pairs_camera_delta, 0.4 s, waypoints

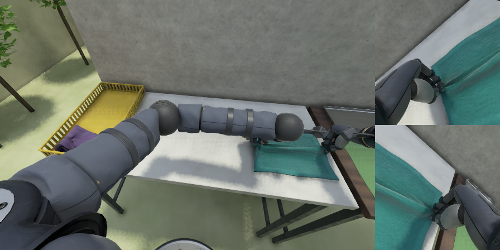R 511 82 590, -1 68 74, 12 -73 67, 0, tips 16 35 125, 22 50 125, 4 49 126, -13 47 121, -28 49 109. L 272 64 607, 0 68 74, -12 73 -67, 0, tips 16 -41 123, 20 -54 126, 2 -48 126, -13 -47 122, -28 -49 109. Base. Camera 530, 0 -68 -74

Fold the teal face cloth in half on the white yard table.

R: position x=+0 y=-9 z=-11 rotation rx=-0.1 ry=+0.9 rz=+0.1 thumb thumb_x=+4 thumb_y=+38 thumb_z=-19 index index_x=-3 index_y=-22 index_z=-10 middle middle_x=+2 middle_y=-12 middle_z=-7 ring ring_x=+0 ring_y=+0 ring_z=+0 little little_x=+0 little_y=+0 little_z=+0 | L: position x=+0 y=-10 z=-10 rotation rx=+0.0 ry=-0.4 rz=+0.4 thumb thumb_x=+4 thumb_y=-32 thumb_z=-18 index index_x=-1 index_y=+23 index_z=-10 middle middle_x=+4 middle_y=+11 middle_z=-6 little little_x=+0 little_y=+0 little_z=+0 | base forward=+0 left=+0 turn_left=+0.0
